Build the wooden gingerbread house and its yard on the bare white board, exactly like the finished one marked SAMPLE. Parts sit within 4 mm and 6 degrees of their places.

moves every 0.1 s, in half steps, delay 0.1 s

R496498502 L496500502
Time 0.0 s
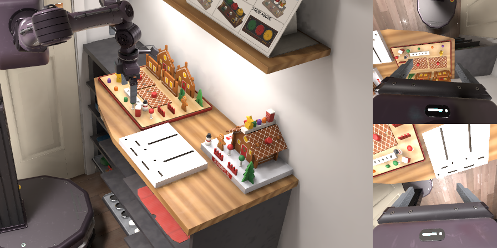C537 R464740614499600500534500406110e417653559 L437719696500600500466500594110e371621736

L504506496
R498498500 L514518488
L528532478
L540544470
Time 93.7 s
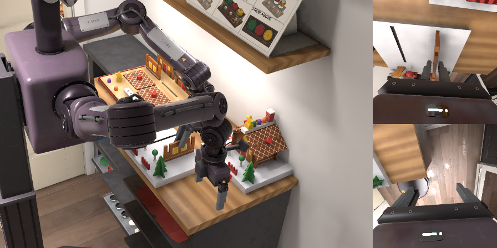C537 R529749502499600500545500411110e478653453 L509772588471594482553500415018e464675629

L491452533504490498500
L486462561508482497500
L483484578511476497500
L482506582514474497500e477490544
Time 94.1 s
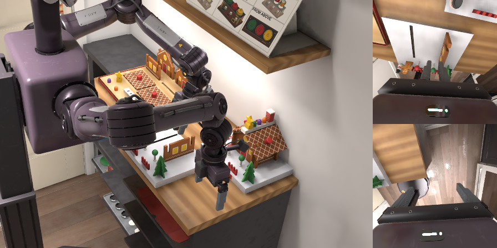C537 R529749502499600500545500411110e479653453 L507765599475596484564504423018e458669639

L481516584516472498500
L481516584514470497500
L481518587515470495500
L482518585515472495500
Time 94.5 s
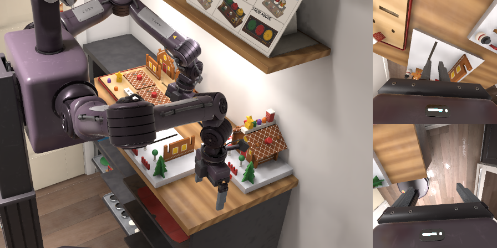C537 R529749502499600500545500411110e479653453 L503769618480598490579510440018e452669650

L482516577513478498500
L484512565508484500500
L487508548506490500500
L491506533504494498500
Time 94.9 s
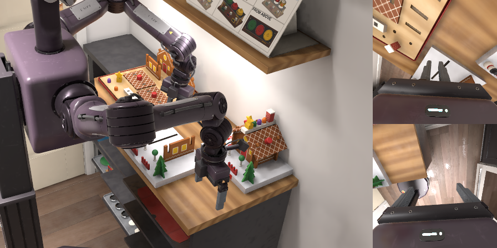C537 R529749502499600500545500411110e479653453 L500772632482598494587513452018e448670656

L493504516501498499500
L496500504
hold
hold
hold
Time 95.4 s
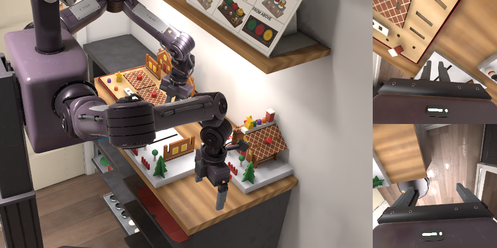C537 R529749502499600500545500411110e479653453 L500772634483598495587513453018e447670657

hold
L497498503
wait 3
B501497502
B503491507
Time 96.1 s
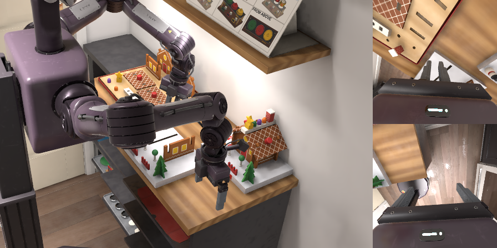C537 R529749502499600500545500411110e479653453 L500772634483598495587513453018e447670657

B505486511
B504488509
hold
hold
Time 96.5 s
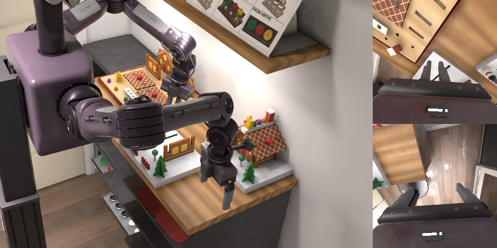C537 R535749501499600500547501412110e485653452 L502772633483598495588513455018e448670654

hold
hold
hold
hold
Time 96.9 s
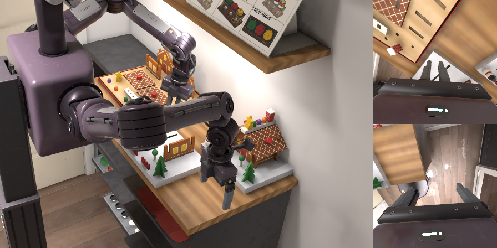C537 R533748502500600500547500412110e484653452 L501772634483598494588512455018e447670655

hold
hold
hold
hold
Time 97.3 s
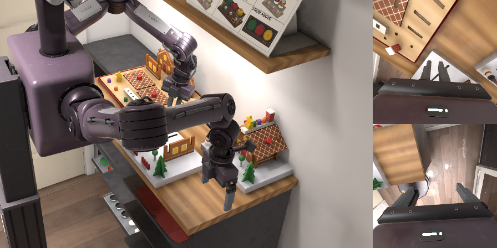C537 R534749501499600500547501412110e484653452 L502772633483598494588513455018e448670655

L493498521501498499504
L487496544504494499500
L484494566507484499500
L481494581511476497500
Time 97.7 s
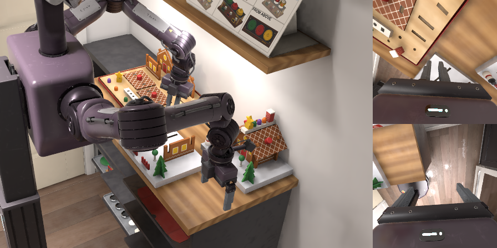C537 R534749502499600500547500412110e484653452 L500772640484599496590513458022e444669658

L477494590516472496500
L476494592516470496500
L477492590516470496500
L480492590517470497500e483496511
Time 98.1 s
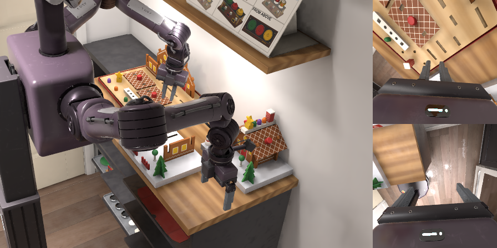C537 R534749502499600500547500412110e484653452 L496771660487599503597514481022e437669664

L479492589517470497500e487496507
L477494590517470497500e486500508
L477494590516470496500
L477492590516470496500
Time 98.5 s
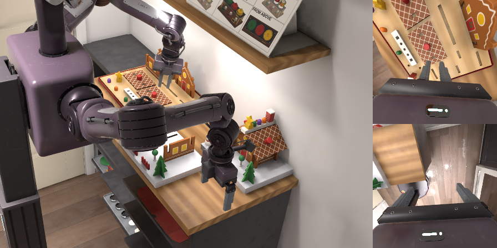C537 R534749502499600500547500412110e484653452 L492769679487598513599513505022e433669666

L476492592517468497500
L477492590517470497500
L479492589516470496500
L476494589516470496500
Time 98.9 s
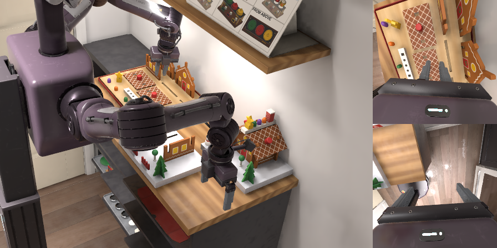C537 R534749502499600500547500412110e484653452 L487768700485597521595508530022e431671668

L476494589517470497500
L477494588517472497500
L479498581511482497500e514534500
L481502569506492497500e516540501
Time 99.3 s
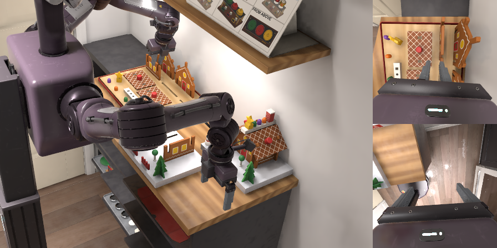C537 R534749502499600500547500412110e484653452 L482767720482594528587501550022e432676669

L484504549e516532499
L491502531e517522494
L494498514
L496498501
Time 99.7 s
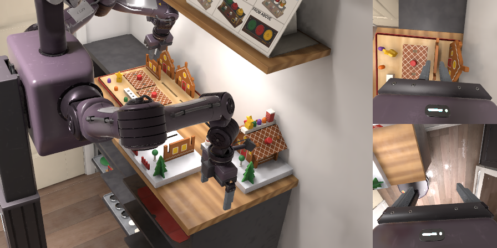C537 R534749502499600500547500412110e484653452 L480768730482594529585500552022e434680669

L497498497500500500500
hold
hold
hold
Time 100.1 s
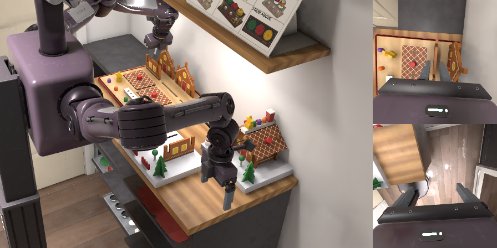C537 R534749502499600500547500412110e484653452 L480768730482594529586500552022e434680669

hold
hold
L497498497
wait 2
L497512500
L496526504
L493530507e511534497
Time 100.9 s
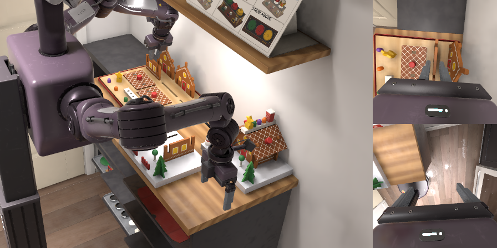C537 R534749502499600500547500412110e484653452 L480770730482594529585500552022e435682668

L493530507e508536500
L491524506499498499500
L493516504
L496508501
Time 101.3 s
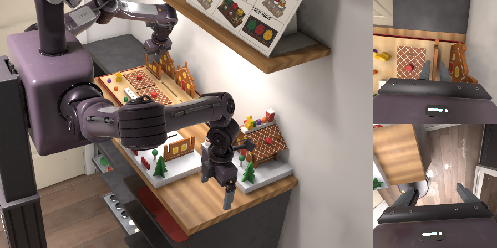C537 R534749502499600500547500412110e484653452 L479776732482594528585500553022e436688668

hold
hold
L497496497501500499478
hold
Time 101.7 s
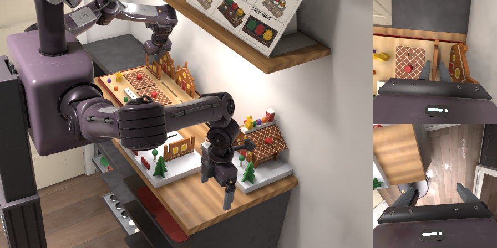C537 R534749502499600500547500412110e484653451 L479776732483594529585500552022e435688669

hold
L496500499
hold
hold
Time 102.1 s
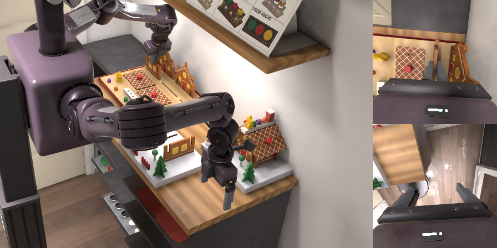C537 R534749502499600500547500412110e484653452 L479776732483594529585499552007e435688669

L497496497
L497486497
L497476494
L497472480500502500500
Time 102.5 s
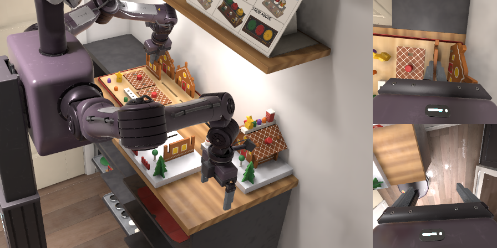C537 R534749502499600500547500412110e484653452 L479774732483594529585499552007e434686669

L499470459500506500500
L503470438500516500500
L506470424500526500500
L509474418499532501500
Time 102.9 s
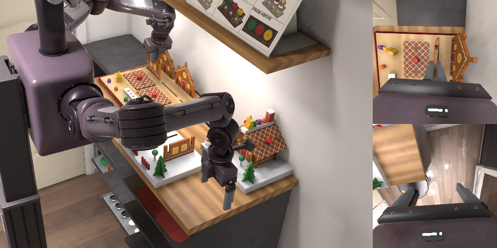C537 R534749502499600500547500412110e484653452 L480768720486594531591499542007e425678673

L510478417499536501500e473470504
L510482417500536500500e479472501
L510486417500536500500
L510492417500536500500
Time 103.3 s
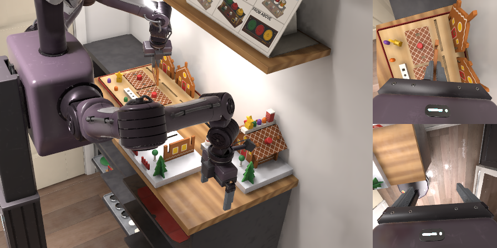C537 R534749502499600500547500412110e484653452 L483764701495594534599500515007e418672674

L510496417500536500500
L510498417499536501500
L509500415499536501500
L510500417499536499500
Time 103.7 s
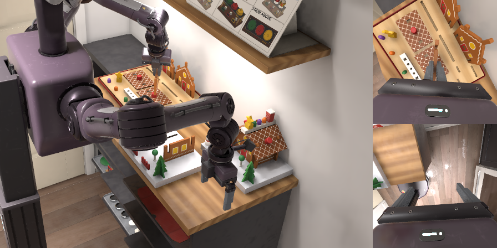C537 R534749502499600500547500412110e484653452 L486764683504594534599500487007e417671674

L510500417499536499500e513490493
L510502417500536500500e518486490
L510504414500536500500
L509504412500536500500
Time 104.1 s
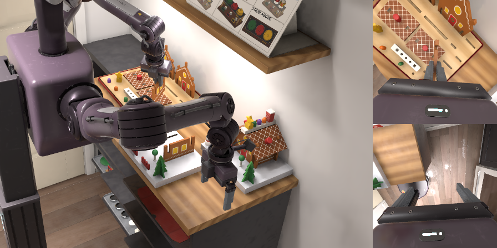C537 R534749502499600500547500412110e485653452 L489764664514594532592500460007e420668672

L510504414500536500500
L509504415499536501500
L509504415500538500500
L509504415499538499500e535494479
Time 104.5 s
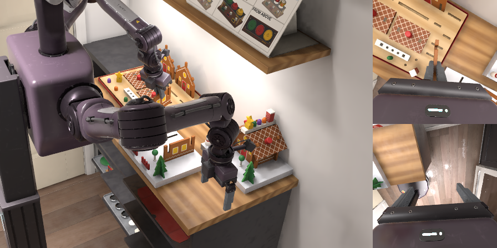C537 R534749502499600500547500412110e485653452 L491765645522594527577501436007e427668669

L509504415499536499500e538492476
L510504414500534500500
L509504412500532500500
L507506417500522500500
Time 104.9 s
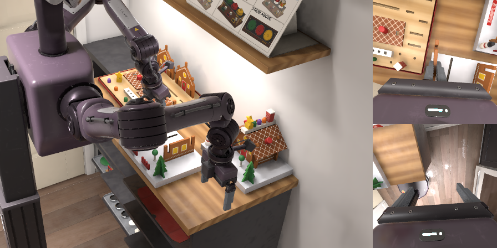C537 R534749502499600500547500412110e485653452 L494767625528594520558501418007e436667663

L506506424499510499500
L503506443
L502504465
L499502482
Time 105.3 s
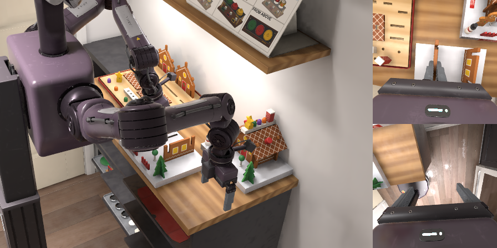C537 R534749502499600500547500412110e485653452 L496768612529594519554500416007e445668656

hold
hold
hold
hold
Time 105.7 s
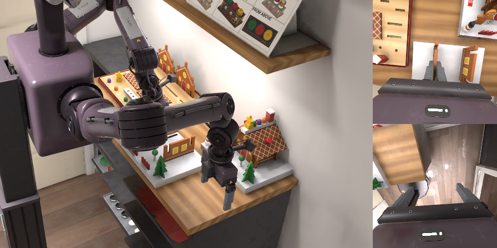C537 R534749502499600500547500412110e485653452 L496768611529594518554500416007e446668656

hold
L497498503
L499498504
hold
hold
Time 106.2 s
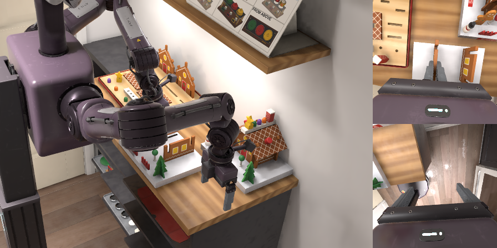C537 R534749502499600500547500412110e485653452 L496768612529594518554500416007e445668656

hold
L494508500e504500496
L494518500
L494518500
L496516501
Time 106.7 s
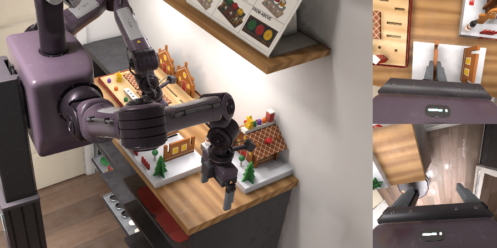C537 R534749502499600500547500412110e485653452 L495771612529594518554500416007e446669656

L497514500
L497512500
L497508500
hold
